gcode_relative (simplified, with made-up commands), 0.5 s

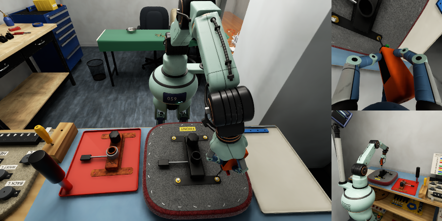R 615 127 228, -6 28 -96, 2 96 28, 36, tips 0 -21 144, 27 9 146, -24 14 145. Base. Camera 867 -80 679, -73 2 -68, 2 100 1

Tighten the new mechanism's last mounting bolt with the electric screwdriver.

G91 G1 X0.0 Y-0.4 Z-0.1 A0.0 B-0.1 C0.8 S20.6
M100 (thumb) 0.0 -1.1 1.4
M100 (index) 1.6 -3.7 0.0
M100 (middle) 1.6 3.7 0.0
